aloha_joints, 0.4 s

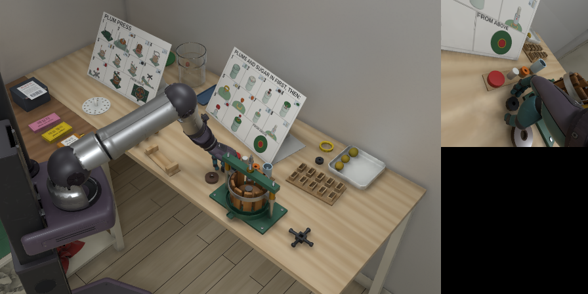R joints -4 73 29 83 77 -49 -52, 614 163 15, 0 1 -100, 86 -51 0, 47, tips 15 16 124, 24 77 126, 7 78 125, -10 40 66, -21 39 59. Torso joints 747. Base. Camera 7 -1048 1391, 32 66 -68, 90 -43 1
[-0.078, 1.280, 0.512, 1.454, 1.344, -0.864, -0.906, 0.49, 0.015, 0.016, 0.124, 0.024, 0.077, 0.126, 0.007, 0.078, 0.125, -0.010, 0.040, 0.066, -0.021, 0.039, 0.059, 0.747, 0.000, 0.000, 0.000]

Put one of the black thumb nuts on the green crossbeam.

[-0.078, 1.280, 0.512, 1.454, 1.344, -0.864, -0.906, 0.33, 0.015, 0.023, 0.124, 0.024, 0.067, 0.126, 0.007, 0.069, 0.125, -0.010, 0.040, 0.065, -0.021, 0.039, 0.059, 0.747, 0.000, 0.000, 0.000]
